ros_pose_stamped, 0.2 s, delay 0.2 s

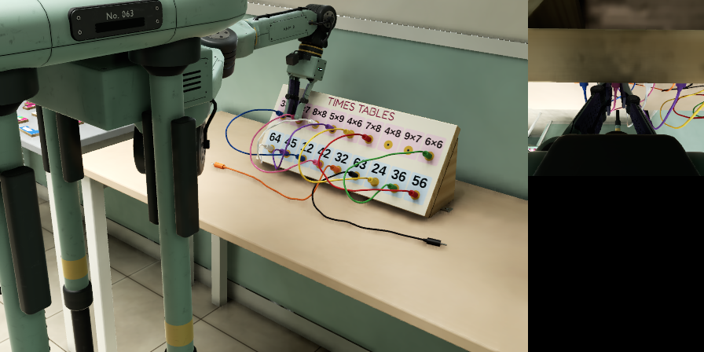R 803 161 160, -33 0 -94, 1 -100 0, 13. Base. Camera -420 -721 636, 71 57 -40, 64 -77 3
pose: {position: {x: 0.8026, y: 0.1614, z: 0.1599}, orientation: {x: -0.986, y: -0.003, z: 0.170, w: 0.001}}
gripper: {position: 0.0128}
base: {forward: 0.0000, left: 0.0000, turn_left: 0.000}

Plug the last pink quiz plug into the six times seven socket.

pose: {position: {x: 0.8122, y: 0.1628, z: 0.1549}, orientation: {x: -0.986, y: -0.003, z: 0.168, w: 0.000}}
gripper: {position: 0.0000}
base: {forward: -0.0002, left: 0.0000, turn_left: 0.000}
